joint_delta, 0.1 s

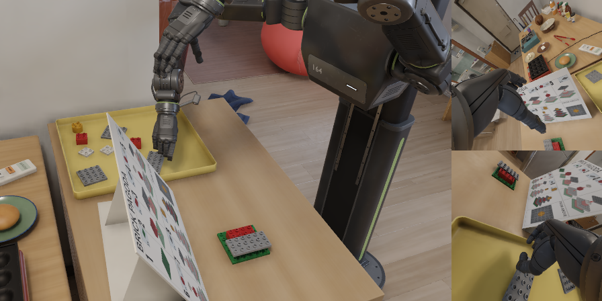R joints 82 62 -111 105 87 -27 -13, 484 -217 55, 0 1 -100, 61 80 1, 11, tips 14 22 90, 14 56 91, 5 36 63, -9 34 55, -18 33 50. L joints 133 2 -115 75 -78 68 -110, 565 -64 413, 0 0 -100, -100 0 0, 81, tips 13 10 103, 18 -89 104, 3 -90 105, -11 -90 102, -24 -88 86. Torso joints 682. Base. Camera 1047 652 828, -53 -61 -58, -79 61 8

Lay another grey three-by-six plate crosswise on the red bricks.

R485521516446569496425501t500501500i500500500m500500499r500500500l500500500 B500500500
